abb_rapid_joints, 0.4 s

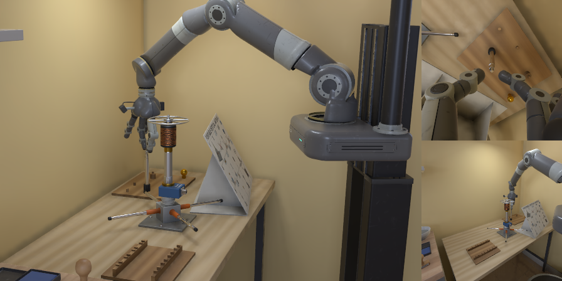R joints 23 53 -19 75 1 64 2, 606 -384 183, 0 0 -100, 41 -91 0, 22, tips 0 -24 176, 30 125 157, 0 22 178, -30 122 159. Torso joints 788. Base. Camera 543 1617 656, -8 -97 -22, -100 8 2
MoveAbsJ [23.4,53.3,-19.2,74.9,1.4,64.3,2.2], vmax, fine, tool0;
g_MoveTo 22.5;
Set_thumb [0.0,-23.9,176.2];
Set_index [30.3,124.6,156.8];
Set_middle [0.0,21.9,178.3];
Set_ring [-30.3,122.1,159.4];
Set_torso [788.0];
Set_base [0.0,0.0,0.0];

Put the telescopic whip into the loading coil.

MoveAbsJ [24.2,58.6,-17.9,74.1,4.2,58.7,3.4], vmax, fine, tool0;
g_MoveTo 22.7;
Set_thumb [0.0,-23.8,176.3];
Set_index [30.3,124.5,157.2];
Set_middle [0.0,22.2,178.4];
Set_ring [-30.3,125.4,156.1];
